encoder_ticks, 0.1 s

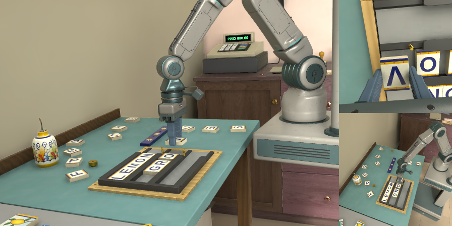R joints -48 29 2 112 -1 39 41, 368 355 55, 0 0 -100, -15 99 0, 41. Torso joints 561. Base. Camera -225 1309 398, 52 -82 -22, -85 -52 -8
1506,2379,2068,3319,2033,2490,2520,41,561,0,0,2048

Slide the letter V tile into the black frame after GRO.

1503,2396,2064,3315,2031,2486,2527,31,560,0,0,2048
